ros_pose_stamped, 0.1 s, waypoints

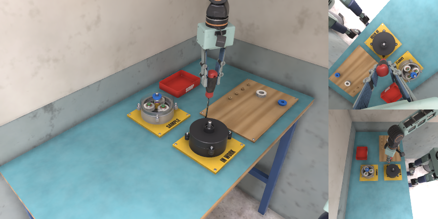R 543 35 1095, 0 0 -100, 49 87 0, 32. Base. Camera 83 720 1583, 56 -57 -60, -72 -70 -1
pose: {position: {x: 0.5434, y: 0.0349, z: 1.0952}, orientation: {x: 0.251, y: 0.968, z: -0.002, w: 0.003}}
gripper: {position: 0.0316}
base: {forward: 0.0000, left: 0.0000, turn_left: 0.000}

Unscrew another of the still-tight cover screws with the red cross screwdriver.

pose: {position: {x: 0.5447, y: 0.0320, z: 1.0922}, orientation: {x: 0.097, y: 0.995, z: -0.001, w: 0.003}}
gripper: {position: 0.0002}
base: {forward: -0.0001, left: -0.0004, turn_left: 0.000}
